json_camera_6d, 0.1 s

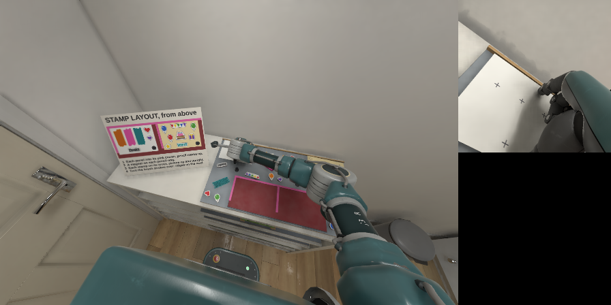R 46 -1 822, 2 52 86, 25 -83 50, 72, tips 15 -13 123, 15 106 124, 6 43 74, -10 40 66, -22 39 60. Base. Head 14 54. Camera 694, 0 -59 -81
{"arm": {"position": [0.046, -0.001, 0.822], "rotation": [-0.969, -0.203, 0.144, 0.248, -0.831, 0.497], "gripper": 0.072, "thumb": [0.015, -0.013, 0.123], "index": [0.015, 0.106, 0.124], "middle": [0.006, 0.043, 0.074], "ring": [-0.010, 0.040, 0.066], "little": [-0.022, 0.039, 0.060]}, "base": [0.000, 0.000, 0.000], "head": [0.245, 0.942]}

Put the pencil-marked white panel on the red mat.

{"arm": {"position": [0.046, -0.001, 0.820], "rotation": [-0.969, -0.202, 0.145, 0.248, -0.827, 0.505], "gripper": 0.071, "thumb": [0.015, -0.012, 0.123], "index": [0.016, 0.106, 0.124], "middle": [0.006, 0.043, 0.075], "ring": [-0.010, 0.040, 0.066], "little": [-0.022, 0.039, 0.060]}, "base": [0.000, 0.000, 0.000], "head": [0.246, 0.942]}
